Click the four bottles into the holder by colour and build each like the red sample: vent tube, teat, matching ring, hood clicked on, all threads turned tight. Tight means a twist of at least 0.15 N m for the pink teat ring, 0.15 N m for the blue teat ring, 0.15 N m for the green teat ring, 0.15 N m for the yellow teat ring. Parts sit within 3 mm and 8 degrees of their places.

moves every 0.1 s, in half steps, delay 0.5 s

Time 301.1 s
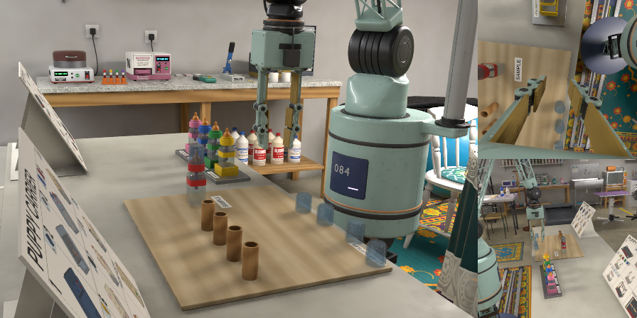C515 R527564539499600502591500542051e555369568

R507510490496496498500
hold
hold
hold
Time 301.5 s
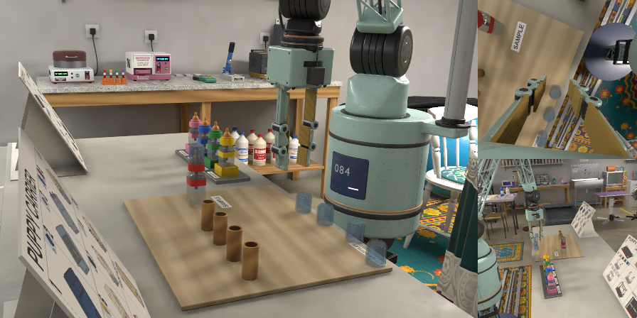C515 R534572527499600502580499560051e555375555

hold
R507508492
R513518483
R520534471
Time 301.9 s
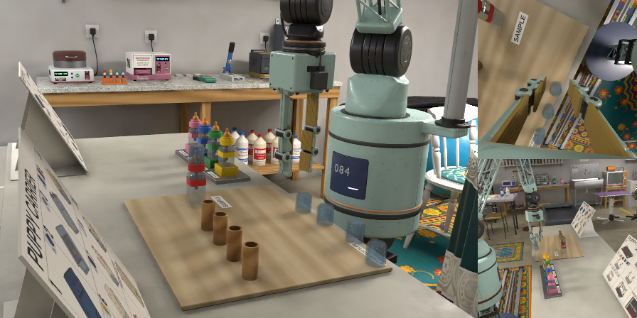C515 R535573526500600501579500561051e555376553

R524544468
R518554477
R507554488
R500544498
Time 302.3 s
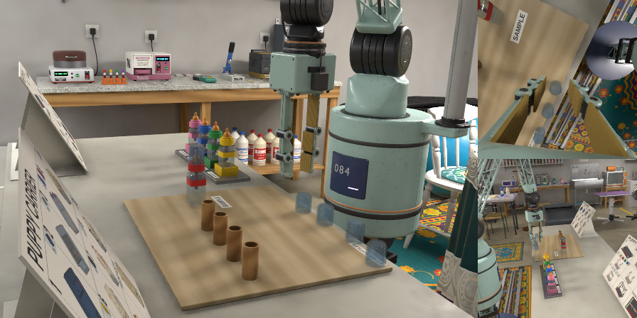C515 R536575524500600501579500561051e554377551

R500530500
R500516502
R500508500
hold
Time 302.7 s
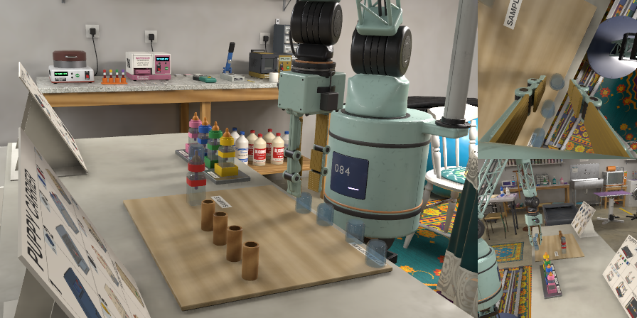C515 R539587519500600501579499561051e552385538

hold
hold
R500500500500500500460
R500500500500500500460
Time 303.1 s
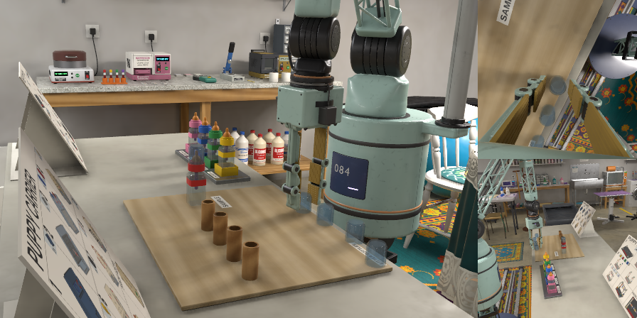C515 R540590519500600501579500561051e549389534

R500500500500500500460
R500500500500500500460
R500500500500500500462
hold
hold
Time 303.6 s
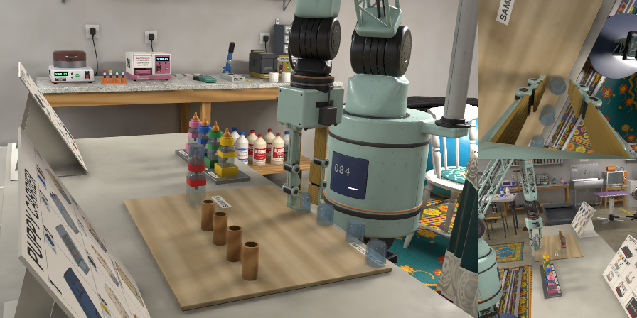C515 R540590519500600501579500561049e549389534

hold
hold
hold
R498484504
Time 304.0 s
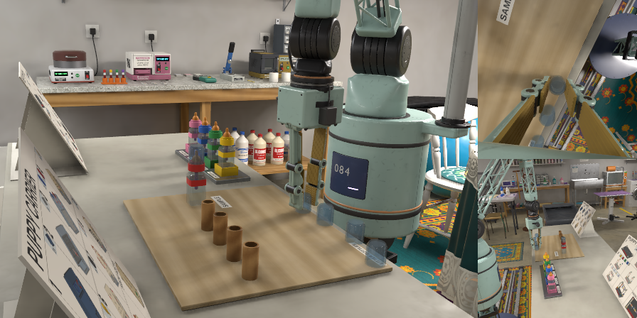C515 R540590519500600501579500561034e549389534

R493466510500496500500
R482442529500488500500
R468430548500482500500
R457428565500478500500
R450436574502476500500
R446446580504474500500
R444454584504472502500
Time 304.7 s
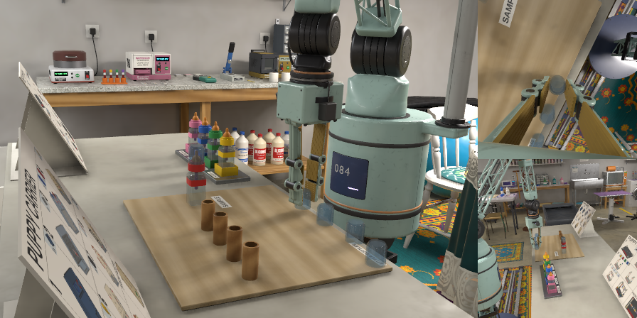C515 R538583522500600500576500564034e551383542

R443460586504470502500
R441464590506470502500
R439466590506468502500
R439470590506468502500
